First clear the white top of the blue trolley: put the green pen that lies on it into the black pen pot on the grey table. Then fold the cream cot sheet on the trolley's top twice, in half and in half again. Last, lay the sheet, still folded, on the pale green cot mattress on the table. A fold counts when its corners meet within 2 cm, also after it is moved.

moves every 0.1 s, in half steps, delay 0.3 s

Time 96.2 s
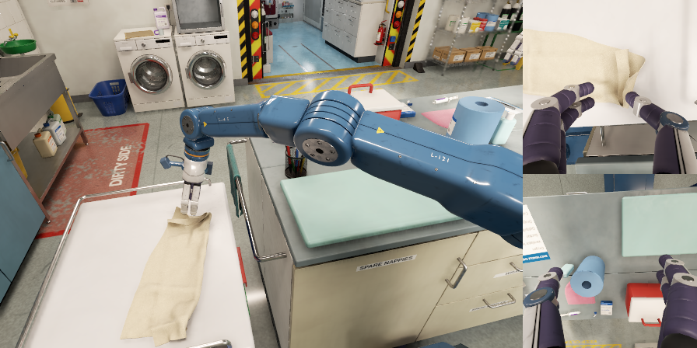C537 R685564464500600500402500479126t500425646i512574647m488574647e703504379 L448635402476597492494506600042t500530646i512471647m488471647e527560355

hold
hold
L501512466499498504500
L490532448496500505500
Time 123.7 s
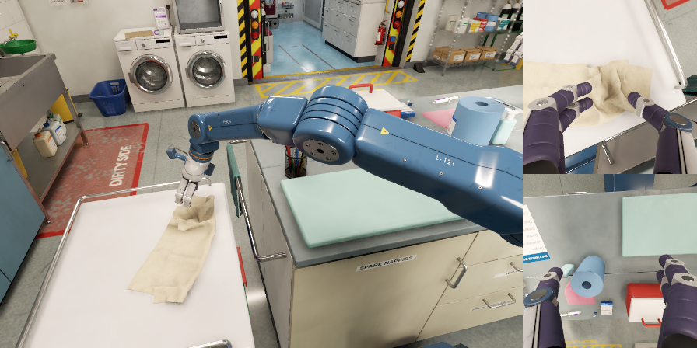C537 R685564464500600500402500479126t500425646i512574647m488574647e703504379 L446636411464593510526500597047t500533645i512468646m488469646e526556351

L466500383494498504500t500499500i500499500m500499500
L462502375493498502500t500494499i500504499m500504499
L463502378490496499500t500498500i500502500m500502500
L463500380486496497500t500494499i500506499m500506499
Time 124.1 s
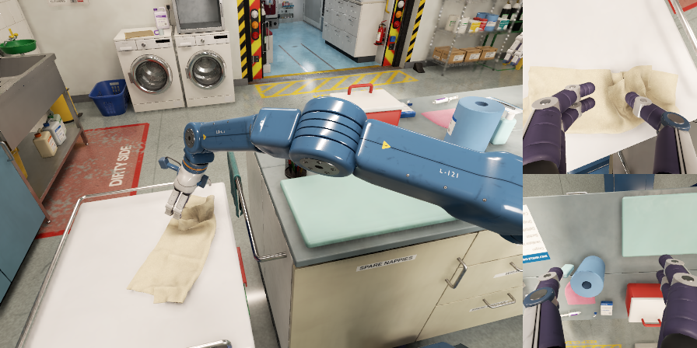C537 R685564464500600500402500479126t500425646i512574647m488574647e703504379 L440637397458591505524506597040t500530645i512472646m488472646e524556342

L466498387484496499500t500502501i500499501m500499501
L474496402485496499500t500493499i500505499m500505499
L485494425490498499500t500502501i500498501m500498501
L499492453
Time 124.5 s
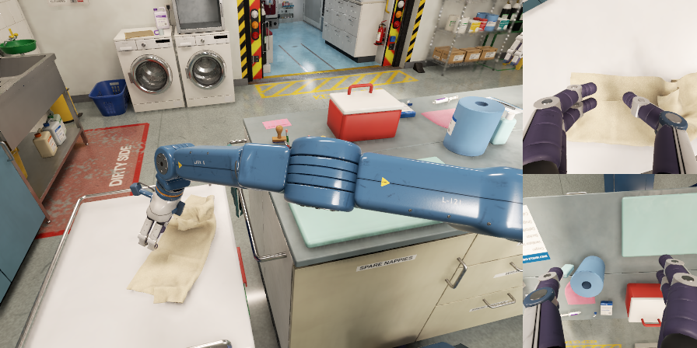C537 R685564464500600500402500479126t500425646i512574647m488574647e703504379 L430639374460592497523513597033t500525644i512475646m488475646e520563329

L510492478497498501500
Li500499500
hold
L515492488
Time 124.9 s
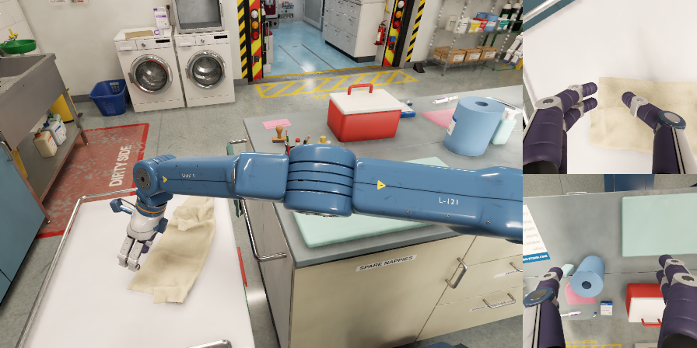C537 R685564464500600500402500479126t500425646i512574647m488574647e703504379 L425640362461592491522518596034t500526645i512475647m488475646e520567329

hold
R500498494 L511506487503500503500
L506528489511502506500
L503544491514502509500
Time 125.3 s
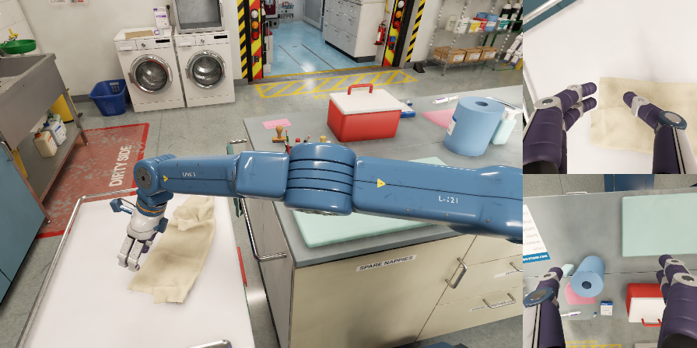C537 R685564464500600500402500479126t500425646i512574647m488574647e703504379 L425640362461592491521519596035t500527645i512474646m488474647e520567329

L503548492512502508500
L505540491510502508500
L508526490
L512516489503500503500
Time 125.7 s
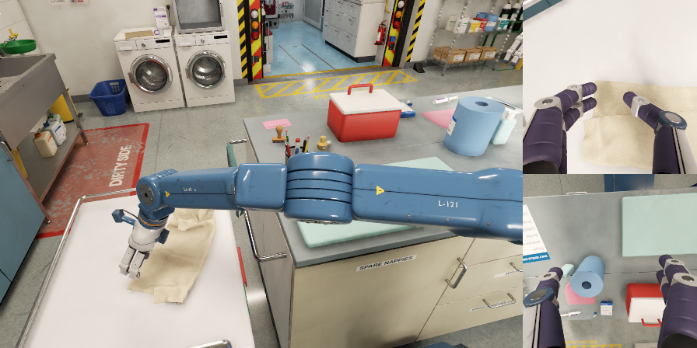C537 R685564464500600500402500479126t500425646i512574647m488574647e703504379 L423648362457590497522513597036t500527645i512474646m488474647e519569328

L513514492
L513508492502500501500
L513500492
hold
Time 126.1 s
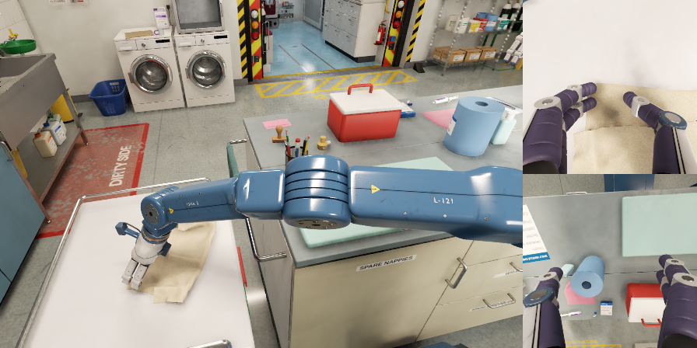C537 R685564464500600500402500479126t500425646i512574647m488574647e703504379 L422655362454589501522511597036t500527645i512474646m488474647e519572329

hold
Lt500497501i500505500m500505500
hold
Lt500496500
Lt500495500i500505500m500505500
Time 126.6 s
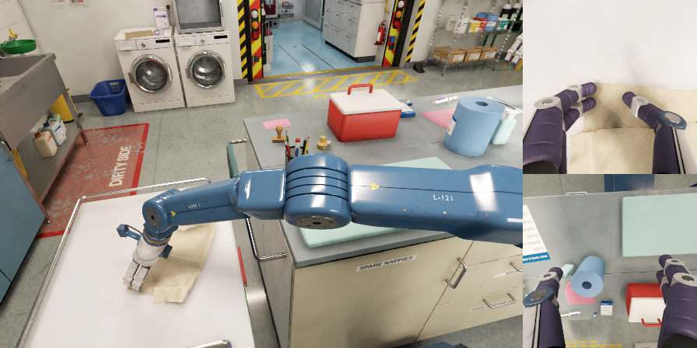C537 R685564464500600500402500479126t500425646i512574647m488574647e703504379 L422656363454589501522510597034t500526645i512475646m488473647e519573331

Lt500495500i500505500m500505500
Lt500495500i500505500
Lt500495500i500505500m500505500
Lt500495500i500505500
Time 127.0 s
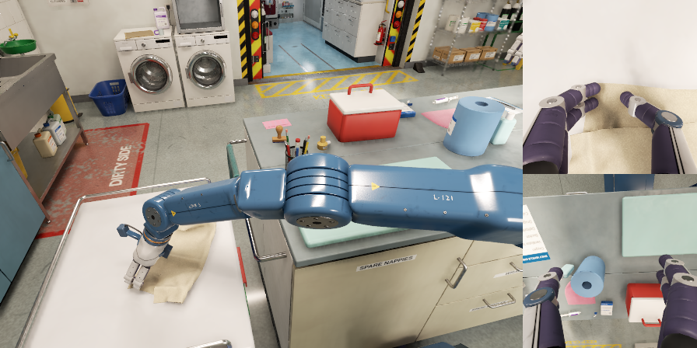C537 R685564464500600500402500479126t500425646i512574647m488574647e703504379 L422656363454589501522510597026t500522645i512480647m488477646e519573331

Lt500495500i500505500
Lt500495500i500505500m500502500
Lt500495500i500505500m500501500
Lt500495500i500505500m500501500
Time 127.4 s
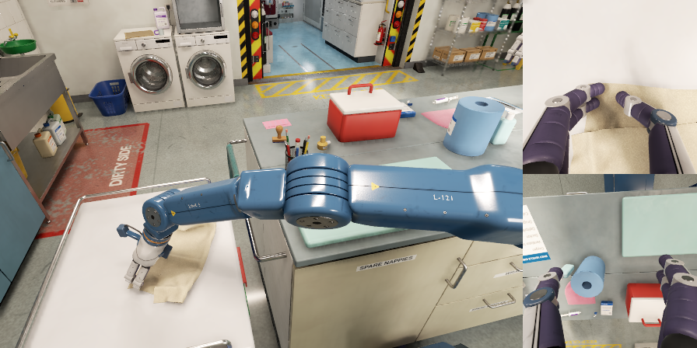C537 R685564464500600500402500479126t500425646i512574647m488574647e703504379 L422656362454589501522511597017t500516645i512486647m488478646e519573331

Lt500495500i500505500m500500501
Lt500495500i500505500m500500501
Lt500495500i500505500
Lt500495500i500505500
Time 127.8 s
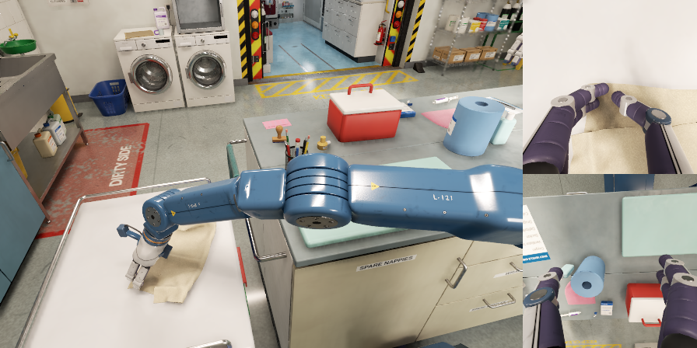C537 R685564464500600500402500479126t500425646i512574647m488574647e703504379 L422656362454589501522511597008t500510645i512491647m488478646e519573331

Lt500495500i500505500
Lt500495498i500504498m500504499
Lt500486493i500512494m500513497
Lt500478486i500519489m500520493
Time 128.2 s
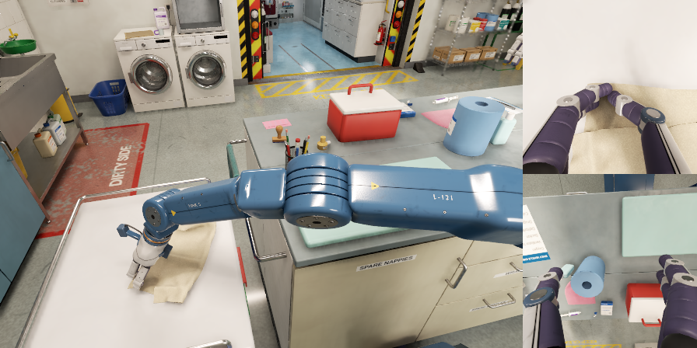C537 R685564464500600500402500479126t500425646i512574647m488574647e703504379 L422656363454589501522511597001t500505646i512495647m488478647e519573331

Lt500477485i500521489m500521493
Lt500481487
hold
Lm500509497
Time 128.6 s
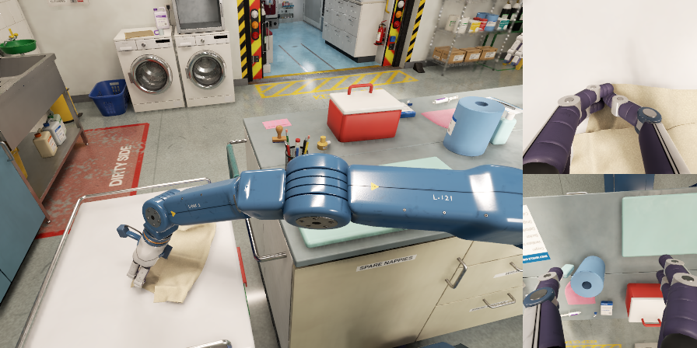C537 R685564464500600500402500479126t500425646i512574647m488574647e703504379 L422657362454589501522511597000t500497642i512497646m488489643e519573331

L513490492
L515476494496498501500
L518458496489496501500t500483489
L520444496487496502500i500519490
L521442494487496500500
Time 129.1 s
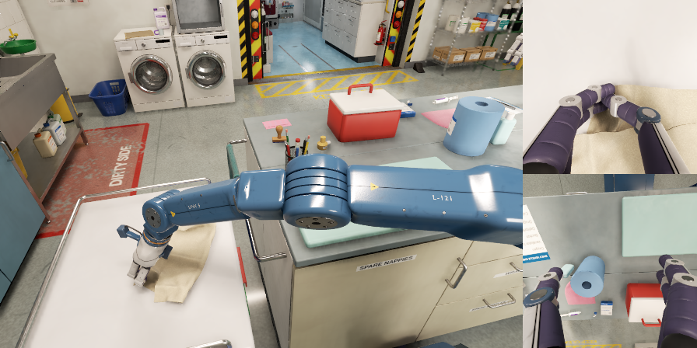C537 R685564464500600500402500479126t500425646i512574647m488574647e703504379 L422657363454589501522510597000t500497642i512499646m488491643e519573331

L520446492490498499500
L518454491494498500500m500509496
L516470491
Lt500487491i500515491m500507497
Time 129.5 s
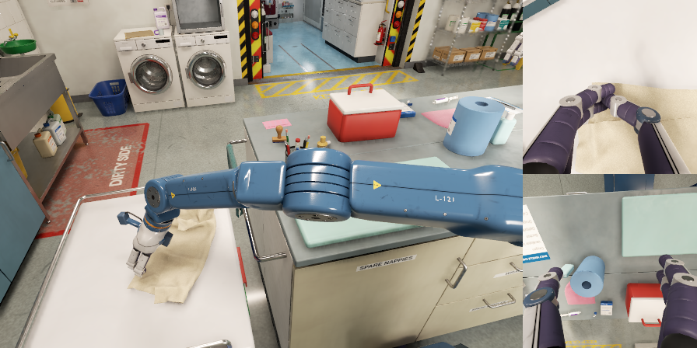C537 R685564464500600500402500479126t500425646i512574647m488574647e703504379 L423648364454589492520518596000t500497642i512499646m488491643e519569331

Lt500493495i500509495m500502500
Lt500499498i500504497m500497501
Lt500505501i500499500m500492503
Lt500505501i500499500
